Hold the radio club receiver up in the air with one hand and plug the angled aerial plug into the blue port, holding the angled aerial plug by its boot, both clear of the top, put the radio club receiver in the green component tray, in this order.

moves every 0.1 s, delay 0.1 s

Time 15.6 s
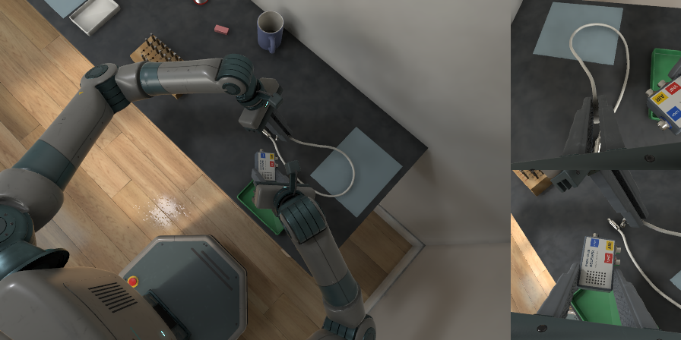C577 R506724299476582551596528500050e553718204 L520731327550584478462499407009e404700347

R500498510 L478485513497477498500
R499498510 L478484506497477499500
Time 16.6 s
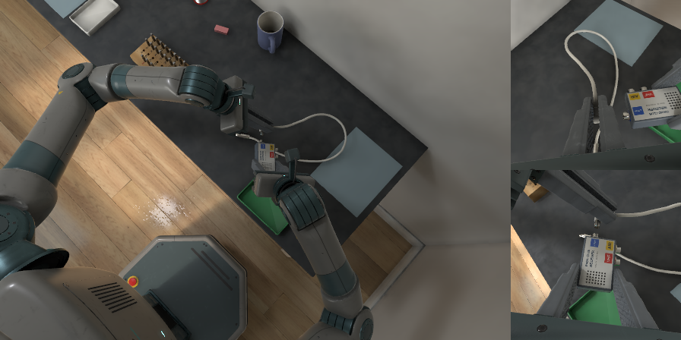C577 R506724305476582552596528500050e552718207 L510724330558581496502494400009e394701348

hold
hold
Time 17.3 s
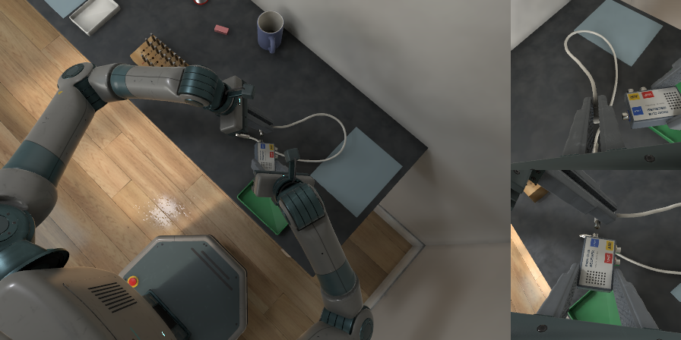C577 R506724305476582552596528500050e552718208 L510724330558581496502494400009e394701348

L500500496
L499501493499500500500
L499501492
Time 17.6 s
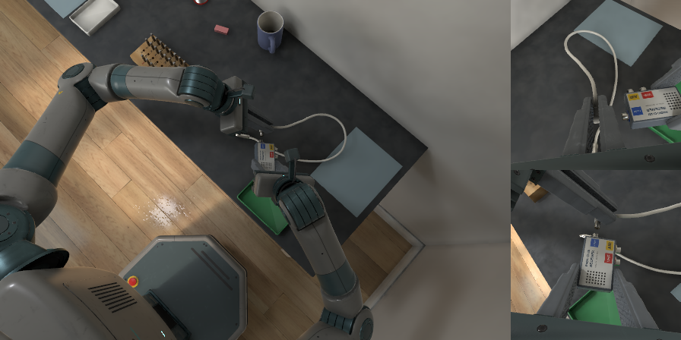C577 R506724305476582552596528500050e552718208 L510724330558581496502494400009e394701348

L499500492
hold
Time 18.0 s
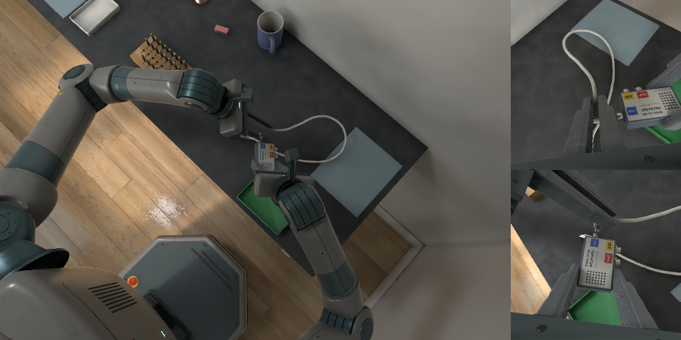C577 R506724305476582552596528500050e552718207 L509724328558581495502493400009e394702347

hold
L500498497
L500498496
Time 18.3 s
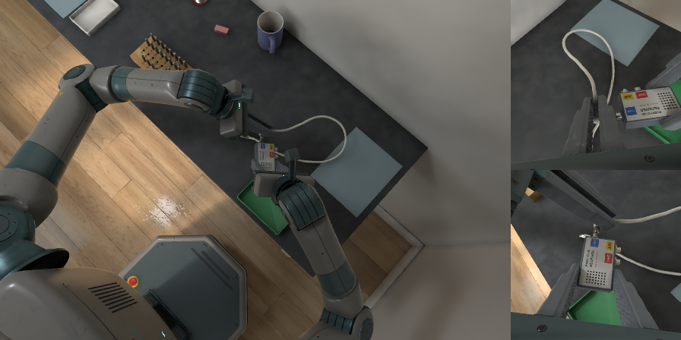C577 R506724305476582552596528500050e552718207 L509724327558581495502493400009e394702347

L500498495
L499498494
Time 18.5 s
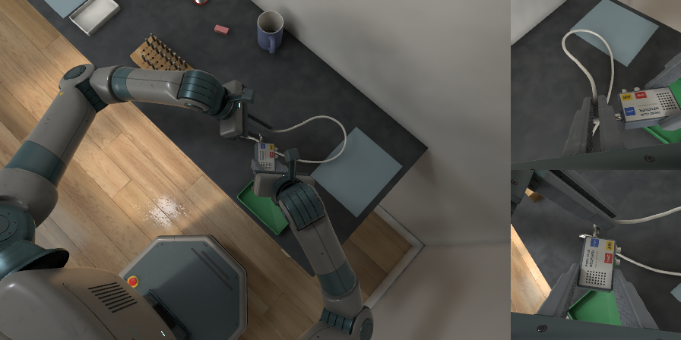C577 R506724305476582551596528500050e552718207 L509724327558582495502493400009e395702347

L499498492500499500500
L499498491
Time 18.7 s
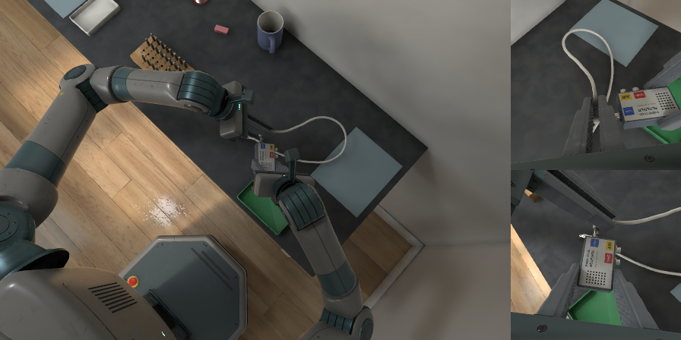C577 R506724305476582551596528500050e552718207 L509724327558582495502493400009e395702347

L500498492499499500500
hold
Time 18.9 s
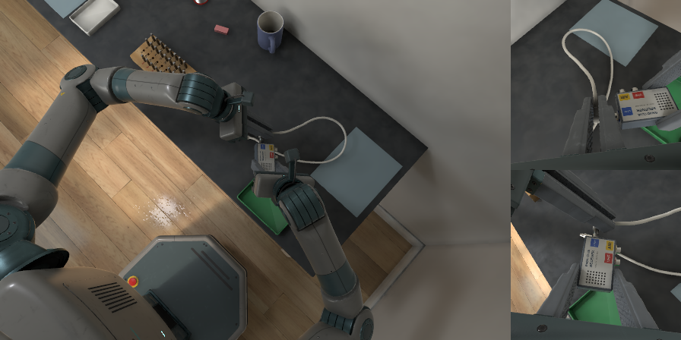C577 R506724304476582551596528500050e552717207 L509724326558582496503493400009e395702347

L500499495
hold
hold
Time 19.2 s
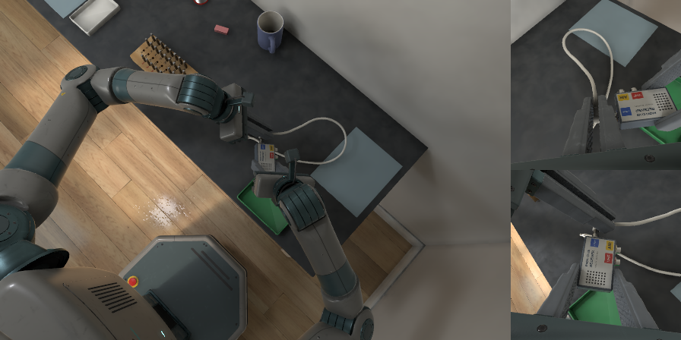C577 R506724304476582551596528500050e552717207 L509724325558582496503493400009e395703347

L499499493
L499499491499499500500
L499498489498497500500
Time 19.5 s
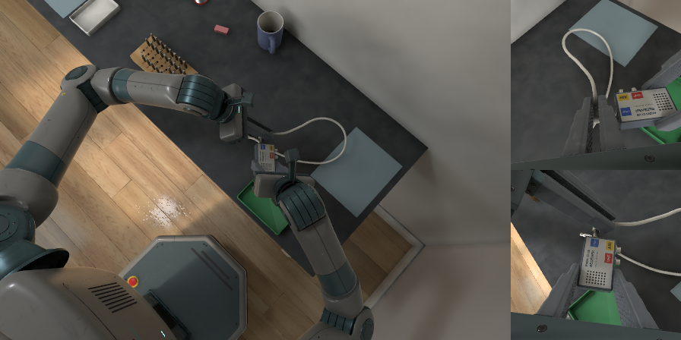C577 R506724304476583551596528500050e552717207 L509724325558582496503493400009e395703347

L499498488498495500500
L499497487500498500500
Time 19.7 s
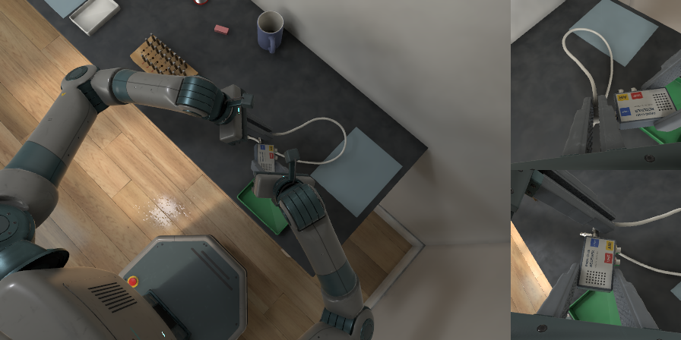C577 R506724304475583551596528501050e552717207 L509724325558582498505493400009e396703347

L500497487502501500500
L501498488500505500500
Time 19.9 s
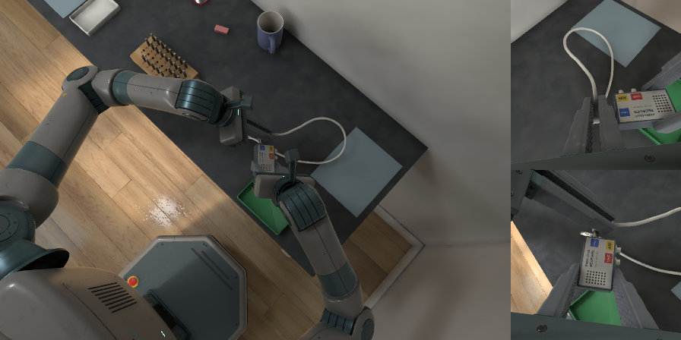C577 R506724303475583550596528501050e552717207 L509724324558582499507494400009e396703347

L501499490497506499500
L501500491493504499500
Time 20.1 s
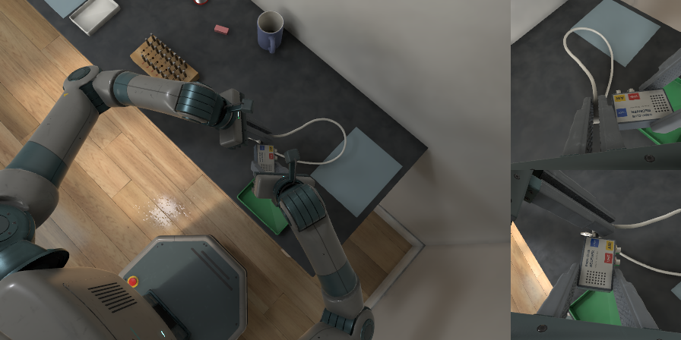C577 R506724303475583551596528501050e552717207 L509724323557582500505496400009e396703347

L500500492491500499500
L499499493495498500500
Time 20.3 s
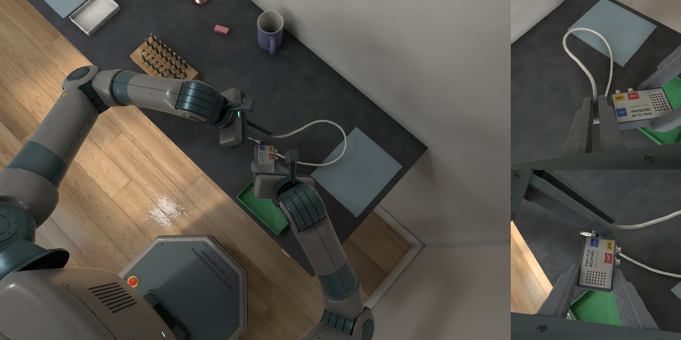C577 R506724303475583550596528501050e552717207 L509724323558582497503494400009e396703347

L499498493500497500500
L500498496502500500500
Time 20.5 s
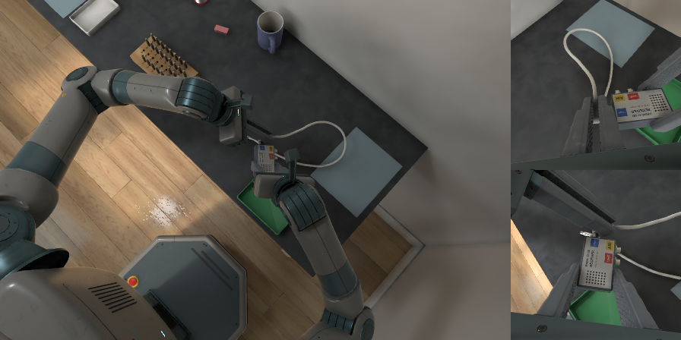C577 R506724303475583550596528501050e552717207 L509724323558581495505491401009e395703346

L501498499501503500500
L501499502500505500500
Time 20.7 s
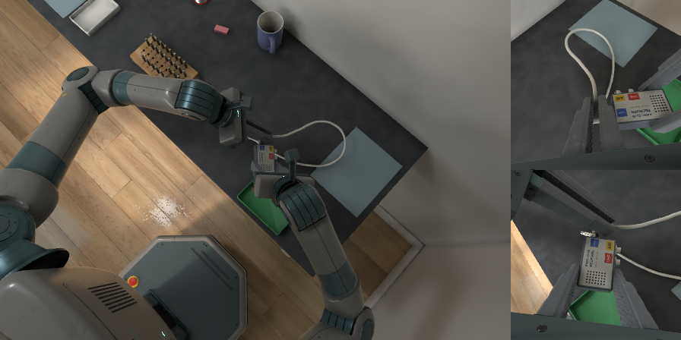C577 R506724304475583550596528501050e552717207 L509724323558581498506493400009e396703347

L500499504500505500500
hold
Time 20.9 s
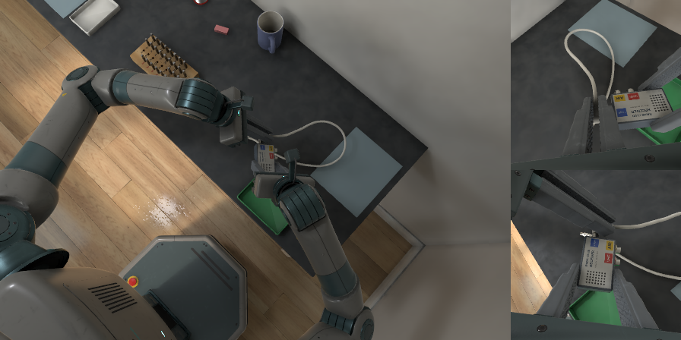C577 R506724304476582551596528500050e552717208 L509724324558581496503493400009e395703347

hold
hold
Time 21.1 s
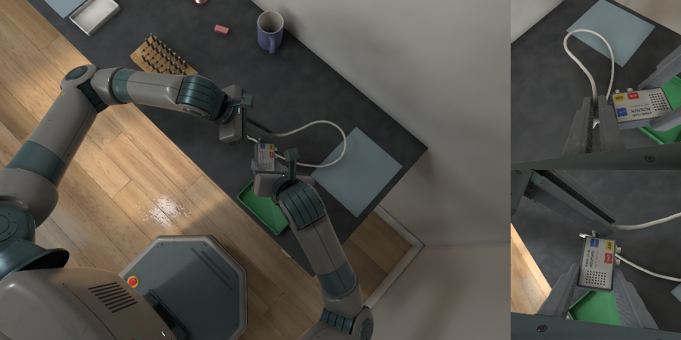C577 R506724305476582551596528500050e552718208 L509724324558581495501493400009e395702347

hold
L500499500501500500510
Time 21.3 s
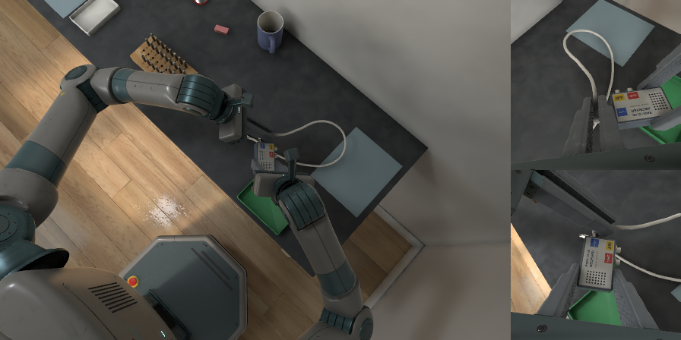C577 R506724305476582552596528500050e552718208 L509724325558581495501493400009e395702347

hold
hold
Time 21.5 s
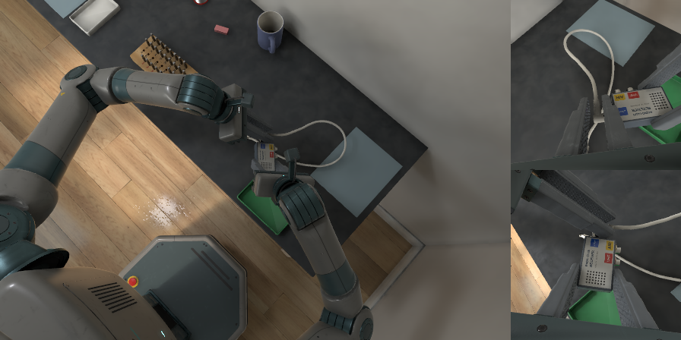C577 R506724305476582551596528500050e552718207 L509724325558581495501494400019e395702347

L499496499500500500500
L498492500
L495480501
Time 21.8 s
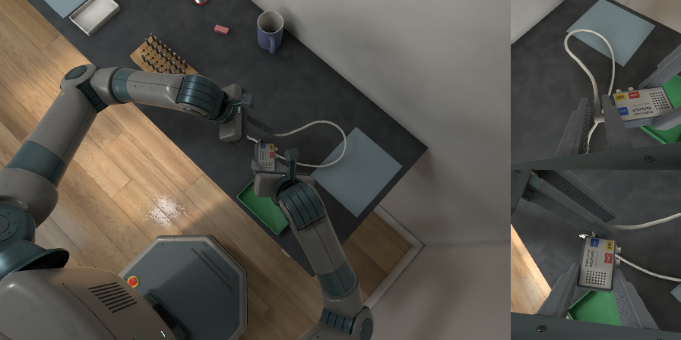C577 R506724305476582551596528500050e552718208 L509724325558581495501494400019e395702347

R500499498501499500500 L492468503500500500508
R501500494501496498500 L489454509
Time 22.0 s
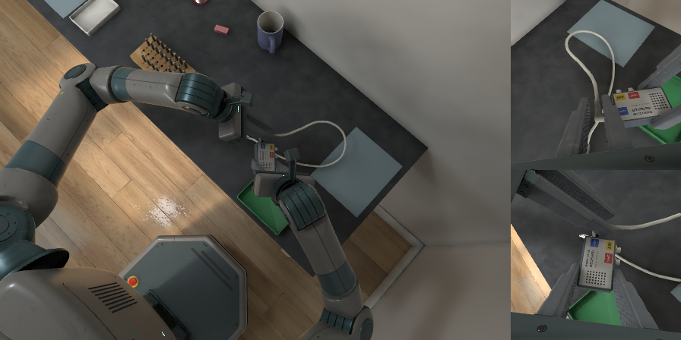C577 R506724305476582551596528500050e552718207 L509721325558581495501494400023e395700348

R502501488503492496500 L487445515500500500511
R504502482504487493500 L486442521
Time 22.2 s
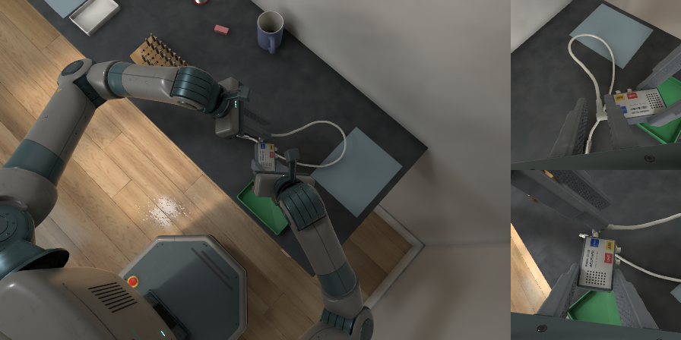C577 R506724304476582551596528501050e552718207 L507716326558581495501494400027e395698349

R506504477506483491500 L486444523
R507504474506480490500 L489456519
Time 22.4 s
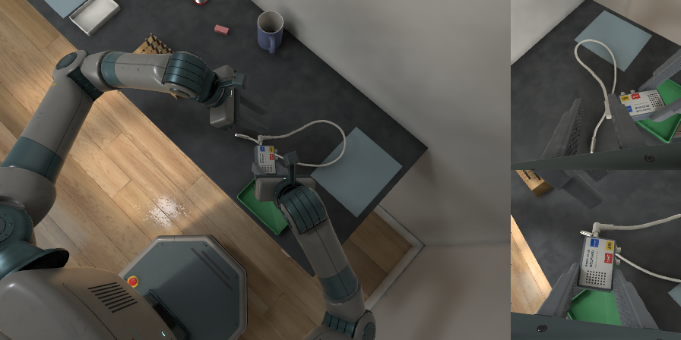C577 R507725301475582552597523510050e554717202 L505705330558581495501494400038e394690353

R507505472507479490500 L492470512
R507505471507478490500 L496484506
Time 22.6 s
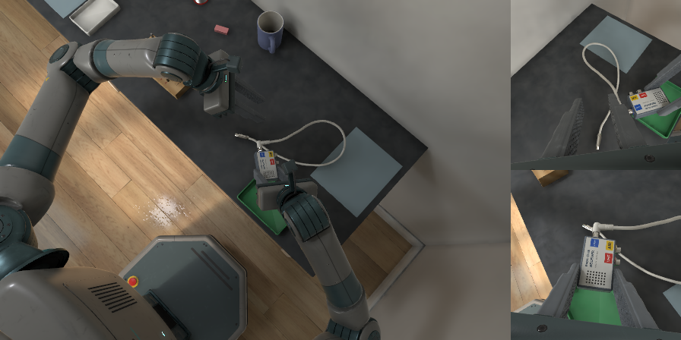C577 R508726297474582551596518521050e557717197 L503698334558581495501493400038e394686354

R508506471507478490500 L498492502
R509508470506477491500
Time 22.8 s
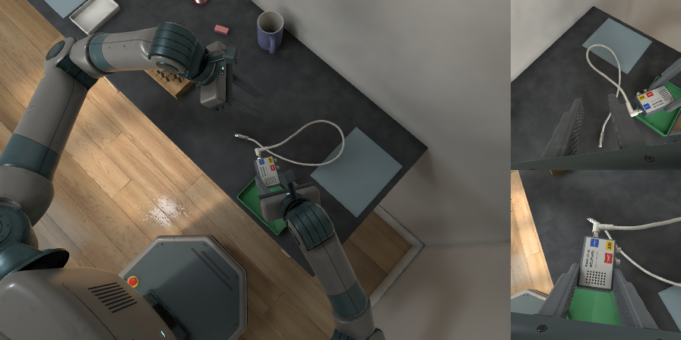C577 R509726294473581551595513530050e558716195 L502696334558581495501493400038e394686354

R511510468504477493500
R513514467503477495500
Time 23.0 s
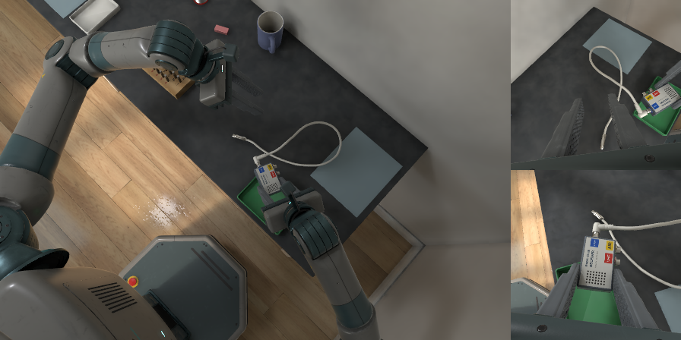C577 R510728289470581550590505544050e561715186 L502695335558581495501493400038e394685354

R514518468502477496500
R512524474501482498500
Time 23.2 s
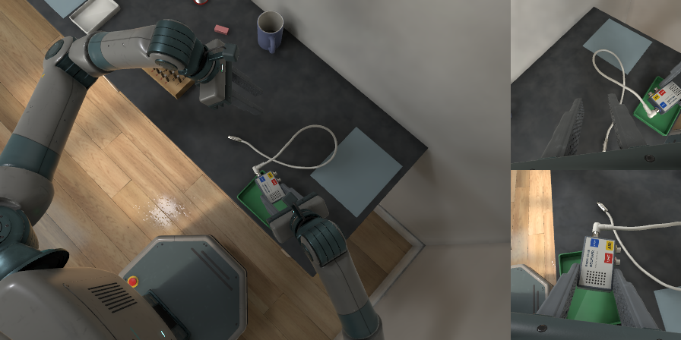C577 R513730284466581547583502555050e563714180 L502695335558581495501493400038e394685354

R509529482501487498500
R505529490
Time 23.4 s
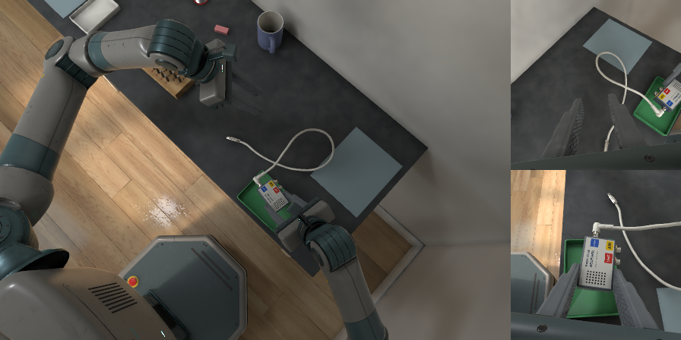C577 R514733280463581545578501562050e563714177 L502695335558581495501493400038e394685354

R502525495
R500516498
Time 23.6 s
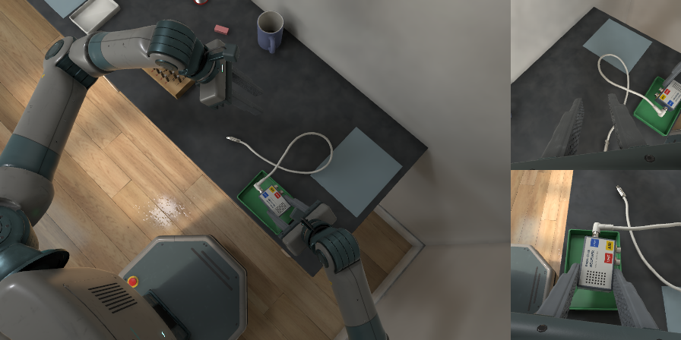C577 R515739278461582543575500566050e562715173 L502695335558581495501493400038e394685354

hold
hold
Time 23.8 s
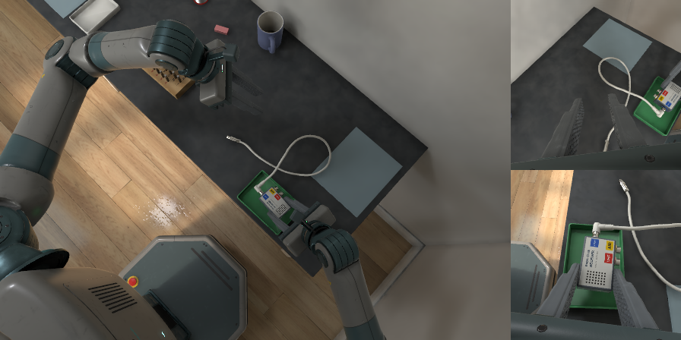C577 R515742278461582543575500567050e562716172 L502695335558582495501493400038e394685354

hold
hold
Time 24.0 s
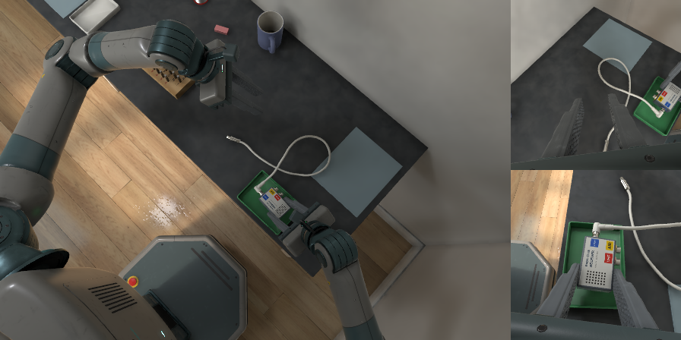C577 R515742278462582543575500567050e562716172 L502695335558582495501493400038e394685354

R499505499500499501500e496505501
R499511499
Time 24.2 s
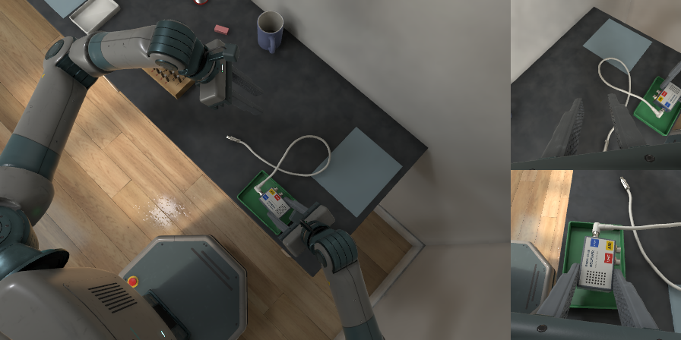C577 R515743278462582543575500567050e562716172 L502695335558581495501493400038e394685354

R499517499
R500518500
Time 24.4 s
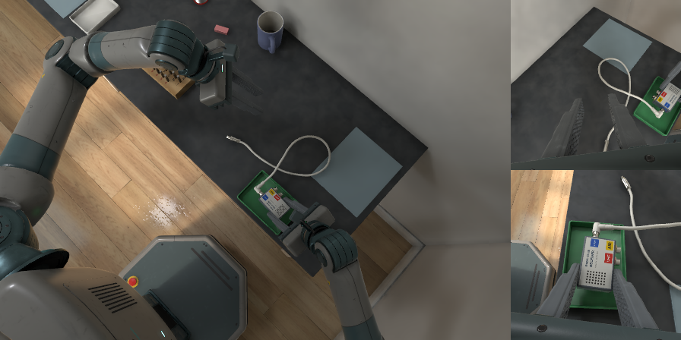C577 R515745278461582542574501567050e561718171 L502695335558581495501493400038e394685354

R499516499
R499512499
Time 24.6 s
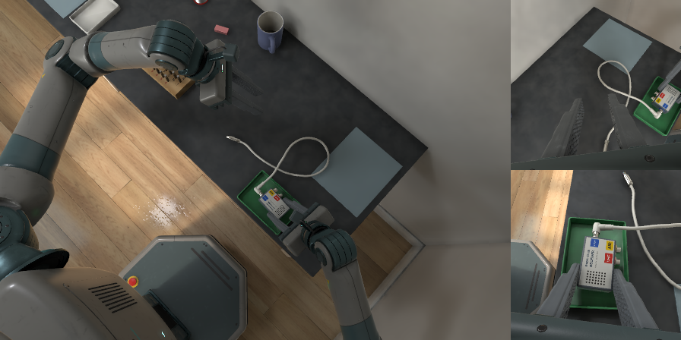C577 R515748278460581542574501567050e560719171 L502695335558581495501493400038e394685354

R500507499
R500504499500500500515
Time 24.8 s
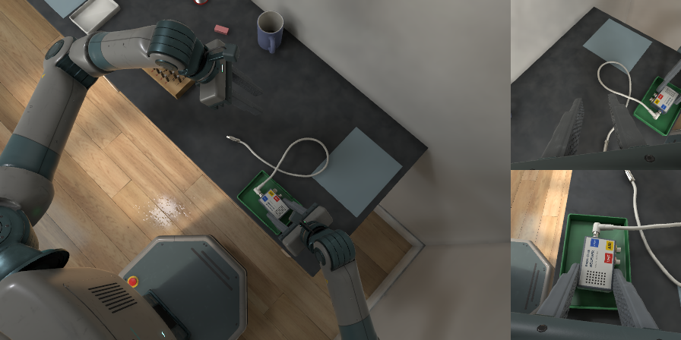C577 R515750278460582542574501567050e559720170 L502695335558581495501493400038e394685354

hold
hold
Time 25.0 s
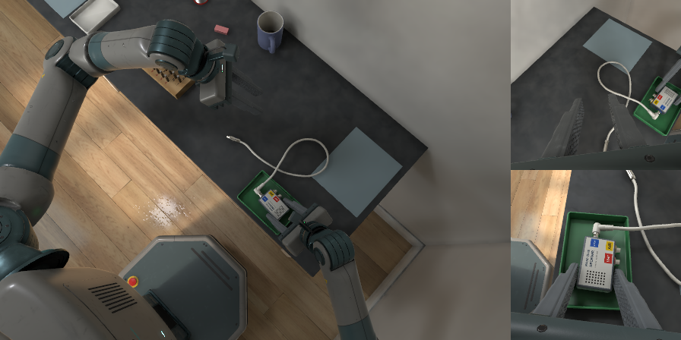C577 R515750278460582542574501567065e559720170 L502695335558581495501493400038e394685354

hold
hold
